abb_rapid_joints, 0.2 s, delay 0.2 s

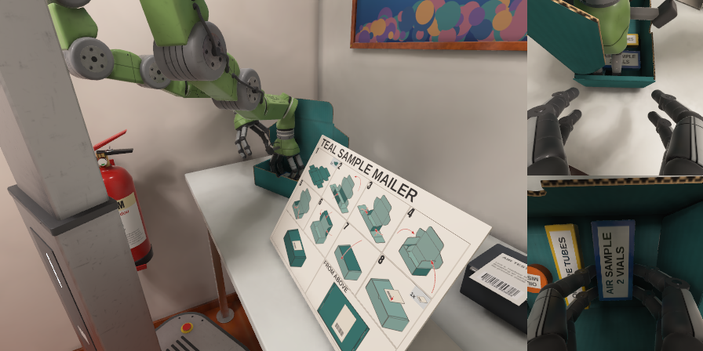R joints -13 15 31 31 28 -93 -44, 542 -87 19, -2 0 -100, 9 100 0, 45, tips 19 -30 146, 18 30 146, -18 30 146, -18 -30 146. L joints -5 3 58 19 60 -98 24, 537 35 107, -4 -50 -87, -100 9 0, 103, tips 18 60 147, 18 -59 147, -18 -60 147, -18 60 147. Torso joints 826. Base. Camera -257 -682 490, 68 60 -42, 64 -77 -7
T_ROB_R: MoveAbsJ [-13.4,14.7,30.9,31.0,27.8,-92.6,-43.9], vmax, fine, tool0;
T_ROB_R: g_MoveTo 44.6;
T_ROB_R: Set_thumb [18.7,-30.4,146.0];
T_ROB_R: Set_index [18.4,30.2,145.8];
T_ROB_R: Set_middle [-18.4,30.3,146.1];
T_ROB_R: Set_ring [-18.4,-30.3,145.9];
T_ROB_L: MoveAbsJ [-4.6,2.7,58.2,19.4,60.2,-98.1,24.5], vmax, fine, tool0;
T_ROB_L: g_MoveTo 103.1;
T_ROB_L: Set_thumb [18.1,59.6,146.7];
T_ROB_L: Set_index [18.4,-59.5,147.0];
T_ROB_L: Set_middle [-18.4,-59.6,147.0];
T_ROB_L: Set_ring [-18.4,59.7,146.6];
Set_torso [825.8];
Set_base [0.0,0.0,0.0];

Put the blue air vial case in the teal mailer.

T_ROB_R: MoveAbsJ [-13.4,14.6,31.0,31.1,27.7,-92.6,-44.0], vmax, fine, tool0;
T_ROB_R: Set_thumb [18.8,-31.5,146.0];
T_ROB_R: Set_index [18.4,31.3,145.8];
T_ROB_R: Set_middle [-18.4,31.4,146.1];
T_ROB_R: Set_ring [-18.4,-31.4,146.0];
T_ROB_L: MoveAbsJ [-4.7,2.4,58.4,19.5,60.2,-98.1,24.6], vmax, fine, tool0;
T_ROB_L: g_MoveTo 103.3;
T_ROB_L: Set_thumb [18.1,59.7,146.7];
T_ROB_L: Set_index [18.4,-59.8,146.9];
T_ROB_L: Set_middle [-18.4,-60.0,146.9];
T_ROB_L: Set_ring [-18.4,60.0,147.1];
Set_base [0.1,0.0,0.0];
